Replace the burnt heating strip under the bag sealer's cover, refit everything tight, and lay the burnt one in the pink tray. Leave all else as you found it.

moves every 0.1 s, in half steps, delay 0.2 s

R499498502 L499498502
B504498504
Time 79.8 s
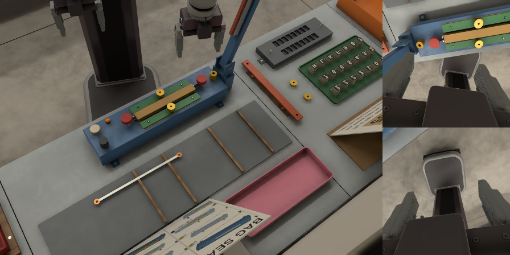C559 R437679425500600500403500477094e415563455 L515680411500600499403500477094e500574458

B513494513
B525488526
B537483537
B547480547
B553478554
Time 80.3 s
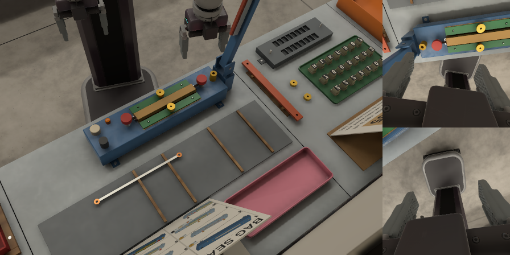C559 R441679416500600499405500470094e417563443 L520680407500600499405500470094e501574452

B556476556
B556476556
B552478553
B545481546
B536484537
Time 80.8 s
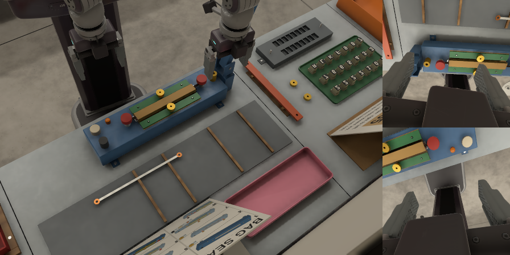C559 R458680386500600500413500451094e428563410 L537681394500600500413500451094e509574435

B525488526
B512494513
L496496507
hold
R499498504
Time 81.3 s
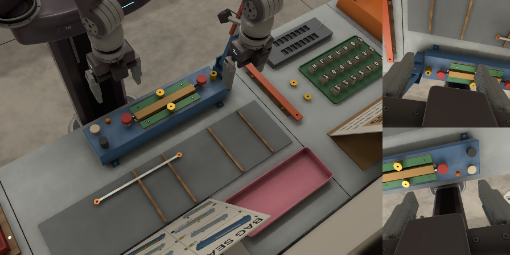C559 R466679377500600500417500444094e434563398 L544680390500600500417500444094e513573430

hold
hold
hold
hold
hold
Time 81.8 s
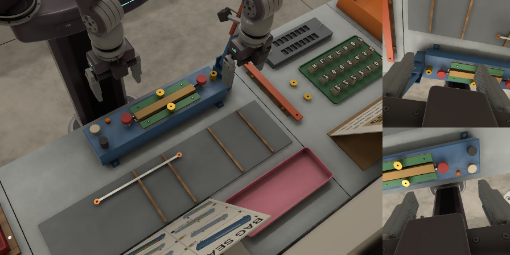C559 R466680377500600500417500444094e434563397 L544681390500600500417500444094e513574429

hold
R496494510500456500460 L477494528500456500460
R494492516500412500500 L457490555500412500500
R490488526500398500500 L439484580500396500500
R487484532500396500500 L426482595500396500500
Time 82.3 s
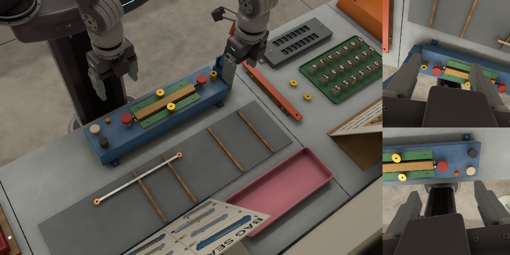C559 R465679379500600500439500421053e433562399 L539680396500600499439500421054e510570433

R488486530500394500500 L420482603501394501500
R490490523500396500500 L426482598501394501500
R494492516501396501500 L441486576501394501500
R496492513501404501500 L458492551503402503500
R497496506500438500500 L477496528503438503500
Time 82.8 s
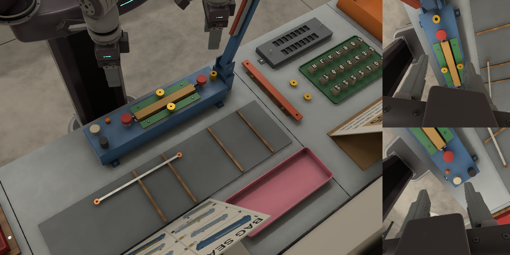C559 R463676386500600500532500405054e430560403 L521675421501600499532499405054e498559449

R499498501
L499498501
L499498501501500499500
hold
hold
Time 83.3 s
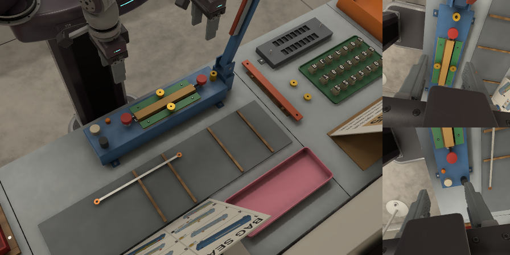C559 R463675386500600500556500417054e430559404 L519675425500600500557500418054e496558452

hold
hold
hold
R496498502 L497498500
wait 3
R499502501 L499500501
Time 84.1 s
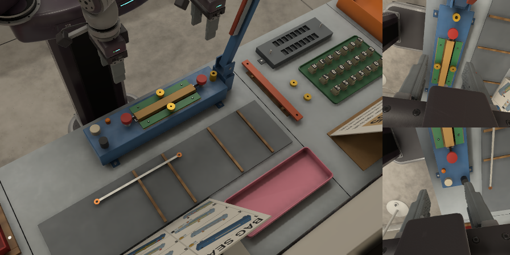C559 R463675387500600500556500417054e429559404 L518675425500600500556500417054e496558452

R499510501e501512499 L499510501e500512500
R499524501e500526500 L499524501e500526500
R499536501e501538499 L499536501e500536500
R500546500e506544497 L499546501e505542494
R497546500e506544497 L497546500e505542494
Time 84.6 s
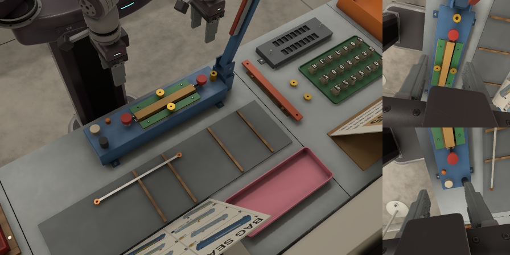C559 R463680387500600500556500417054e430564404 L518680425500600500556500417054e496563451

R497542500e501540499 L497540500e501540499
R499538501e500538500 L499536501e500540500
R499538501e501538499 L499538501e501540501
R499536501e499538499 L499536501e500538500
R499536501e499538499 L500536500e500538500
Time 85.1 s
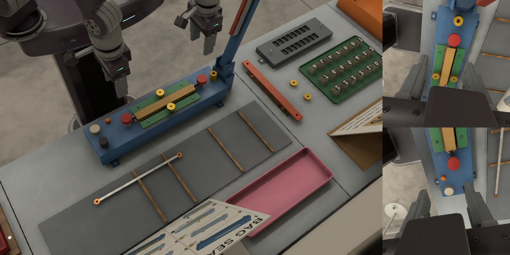C559 R463692387500600500556500417054e431576403 L518692425500600500556500417054e497574450

R499536501e497538500 L497536500e499538501
R497536500e497538500 L497536500e497538503
R497538500e499540499 L499538501e500540500
R499538501e501540499 L499538501e503540500
R500536500e500538500 L499536501e500538500
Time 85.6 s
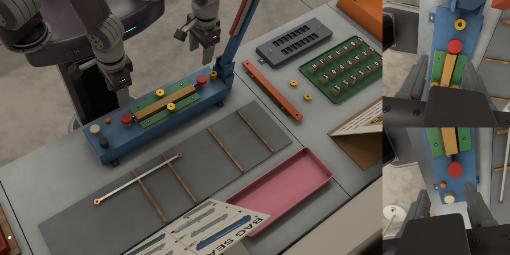C559 R462703387500600500556500417054e431586403 L518703425500600500556500417054e497585450

R499536501e500538500 L500536500e499538501
R499534501e496536502 L499532501e497538503
R499526501e490534505 L497524500e492532509
Re492518503 L497512500e493520507
R497502500
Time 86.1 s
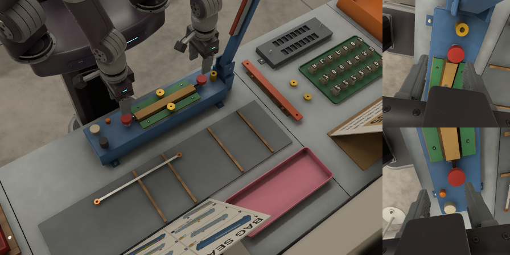C559 R463712387500600500556500417054e430596404 L519712424500600500556500417054e496595451

hold
hold
hold
R512514487501500499494 L511514485499500501494
R522530474 L517530472499502501500
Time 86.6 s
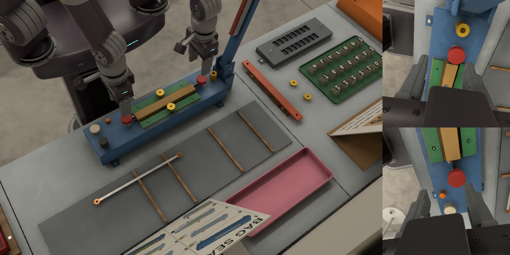C559 R463713386500600500556500417054e430597404 L518712425500600500556500417054e496595452

R516546480 L515546478
R504552493 L504554493
R497540500 L499542501
R497522503500500500460 L497522503499500499460
R497510503500500500460 L497508503499500499460
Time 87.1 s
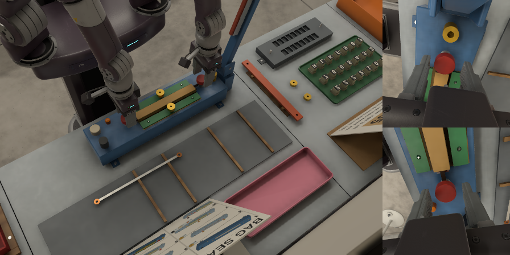C559 R466724382500600501556501417048e439604398 L521724420499600500556501417048e504603442

R500506500499498499490 L499504499499500499490
R499506501500498500490 L499504499500500500490
R499506501500500500490 L499504499500500500490
hold
hold
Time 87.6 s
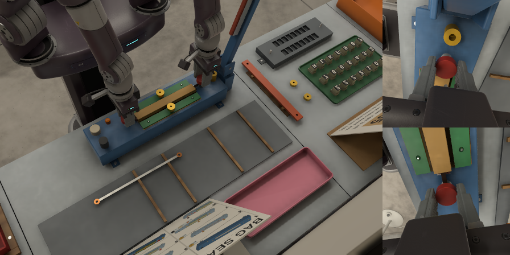C559 R466724383500600501556501417031e439605397 L521724421499600500556500417032e504603442

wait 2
R500498500 L499496499
R500490500 L499488499
R500476500 L499474499
R494458497 L501460496
R468458484 L522462477
R439462468 L546470453
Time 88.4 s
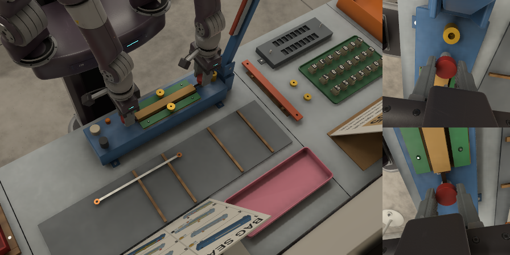C559 R466721382500600501556501417031e436602399 L521721420499600500556500417032e502601444

R412478451 L568492429
R394496440 L583512416
R387508436 L589522410
R392518440 L589526410
R411552455 L585540418
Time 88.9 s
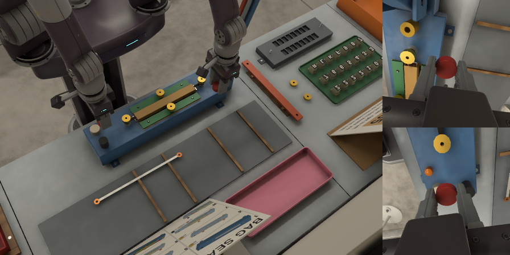C559 R445715371501600501556500417031e421597394 L537718404499600501556502417032e512608434

R438588470 L575558428
R468608484499500501500 L549582453
R489604498 L520594478
R494578503 L504576496
R497548503 L499546501
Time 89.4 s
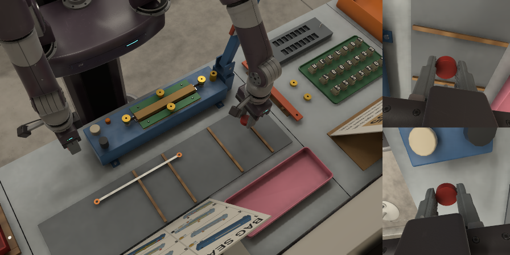C559 R429735362500600502556501417031e422612374 L556734385499600501556502417032e524630421

R497526503 L497524503
R499512501 L499512501
R499504501 L499506501
hold
hold
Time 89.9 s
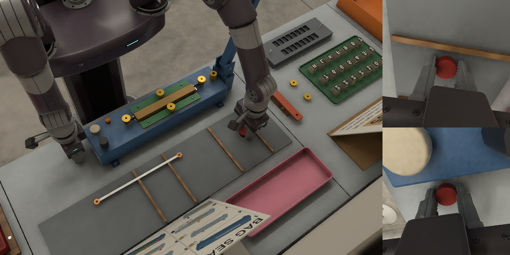C559 R428745362500600501556501417031e424619371 L556743385499600500556500417032e526635420

R500500500 L500500500
hold
hold
hold
R499498501 L499498501
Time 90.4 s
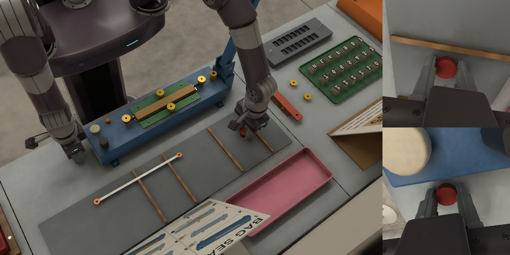C559 R428745362500600501556501417031e424619371 L556743384499600500556500417032e526635420

hold
hold
hold
R499500501500500500516 L499498501500500500516
hold
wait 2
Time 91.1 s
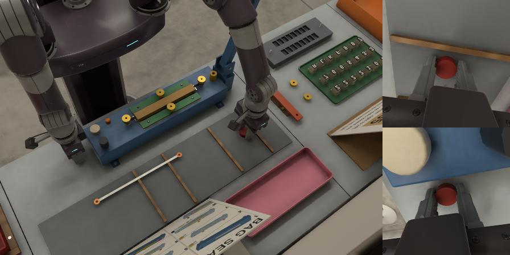C559 R428745362500600501556501417047e424619371 L556743384499600500556500417048e526635420

hold
R500488503 L499488501
R500470503 L497472503
R505450507500528500500 L497468503
R512432511500570500488 L499474501499500499504
R522420518500598500500 L500480500
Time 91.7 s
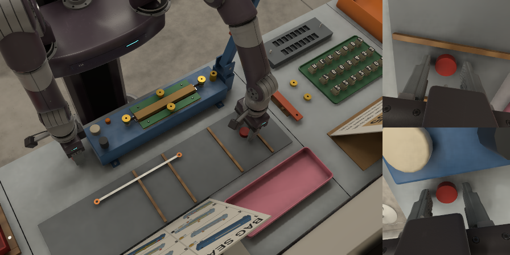C559 R429741362500600501554500416047e423613374 L556740385500600500556500417048e525631421

R532412524500608500500 L500480500
R544420535500608500500 L499478501
R557438547501606501500 L499476501
R571458555503608500500 L500476500
R579480562501608499500 L500476497
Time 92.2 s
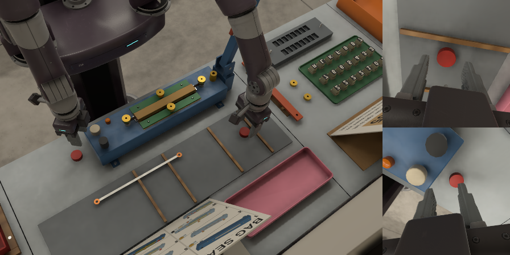C559 R437720369500600499467499406035e421598393 L556734385500600500556500417052e523628422

R582492565501608499500 L500476497
R582496565501606499500 L500478497
R583498566501608499500 L500482494
R583498566500608497500 L500486492
R583500566500608497500 L498490490
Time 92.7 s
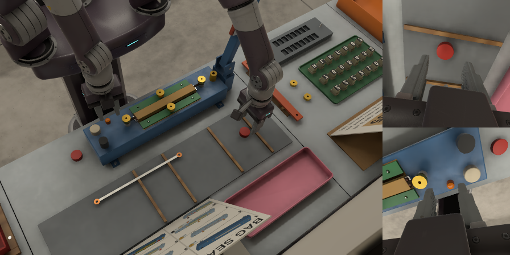C559 R459716384499600499403499477035e431598403 L556728384500600499556500417052e522625423

R582504565503608497500 L500494489
R580508563501608496500 L500498489
R574512561500608497500 L500498492
R561514551501608499500 L498500493
R544512538501608499500 L500500494
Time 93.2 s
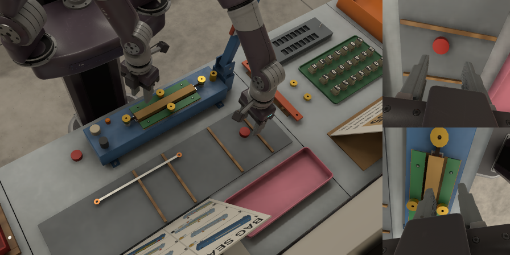C559 R481717401499600499428500570035e444603411 L556727381500600500556500417052e522626422

R526508522500580497500 L498500496
R510502510500536497500
hold
hold
R496502502
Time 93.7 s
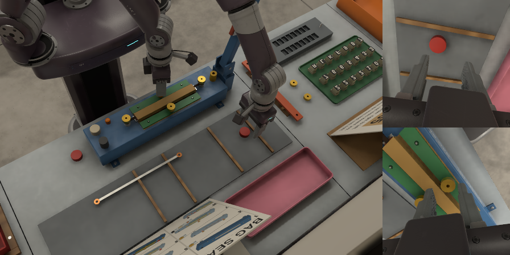C559 R490719408499600499487501599035e449606413 L557727379500600500556500417052e522626421

R496514502
R494526503501498499500
R494528503
R496524502
R497516500
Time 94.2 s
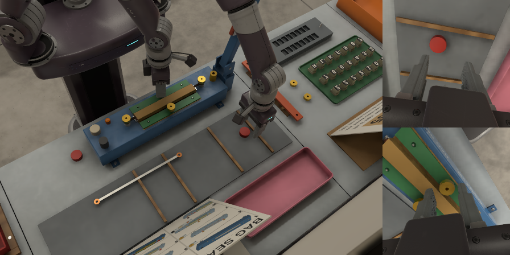C559 R489723408500600500486500599035e451608413 L557727380500600500556500417052e522626421

R499508501500500500464
hold
hold
hold
R497498500500492500500
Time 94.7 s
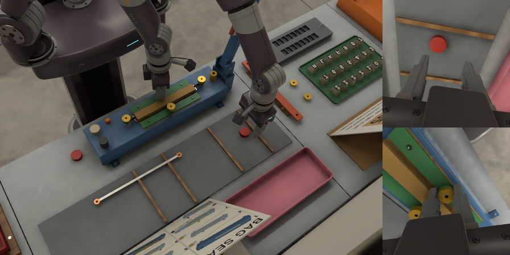C559 R489726408499600500486500599023e453610413 L557727379500600500556500417052e522626421

R497498500500452500500
R497498500501408499500
R497498500501384499500
R497498500501382499500
R497498500500382500500
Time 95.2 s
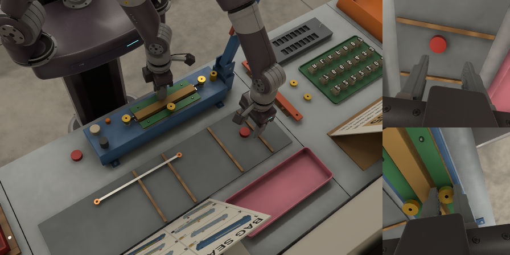C559 R489726408500600500443500582022e452610413 L557727380500600500556500417052e522626421

R496498502500382500500
R496498502500382500500
R496498502501382501500
R496498502501382501500
R496498502501380501500
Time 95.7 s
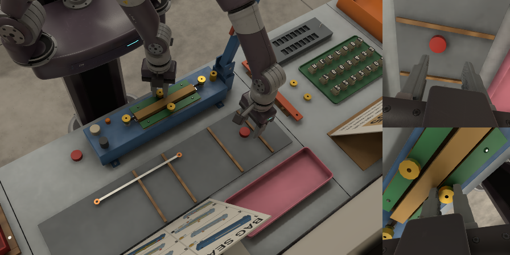C559 R489726408500600500401500486022e452610413 L557727379500600500556500417052e522626421

R496498502501382501500
R496498502501382501500
R496498502501382501500
R496498502500382500500
R496498502500382500500
